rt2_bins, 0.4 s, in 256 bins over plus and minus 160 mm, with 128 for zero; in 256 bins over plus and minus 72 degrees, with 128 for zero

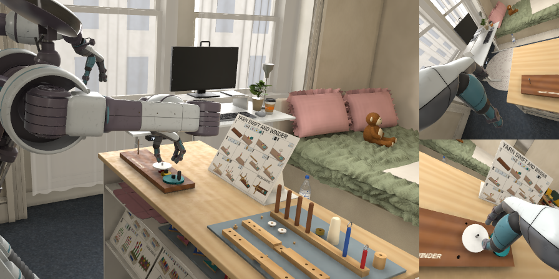R 644 211 99, 1 4 -100, 95 -30 0, 47, tips 21 27 153, 34 89 154, 9 98 155. L 453 577 382, 0 0 -100, -82 -57 0, 119, tips 21 14 152, 30 -130 154, 6 -130 154. Base. Camera -233 -1396 755, 54 79 -29, 84 -54 7

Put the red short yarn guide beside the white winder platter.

0 142 56 143 128 128 125 179 128 129 128 128 126 128 128 126 128 128 128 128 128 128 128 0 128 128 128 128 128 128 128 128 128 128 128 128
